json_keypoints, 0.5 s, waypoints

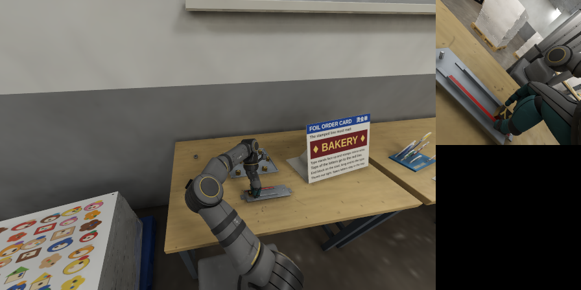R 370 -86 38, 1 0 -100, -100 3 -1, 20, tips 12 17 105, 13 62 106, 5 36 62. Base. Camera 24 144 625, 76 -14 -63, -18 -98 0
{"arm": {"points": [369.7, -85.1, 157.8, 390.3, -86.1, 38.0, 350.6, -85.0, 37.7], "thumb": [12.5, 16.9, 104.8], "index": [12.6, 62.2, 105.8], "middle": [5.5, 36.1, 61.8]}, "base": [0.0, 0.0, 0.000]}

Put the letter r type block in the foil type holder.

{"arm": {"points": [414.4, -118.8, 187.5, 435.0, -115.9, 67.7, 397.9, -130.7, 67.6], "thumb": [12.5, 17.0, 104.8], "index": [12.6, 62.7, 105.8], "middle": [5.5, 36.0, 61.4]}}
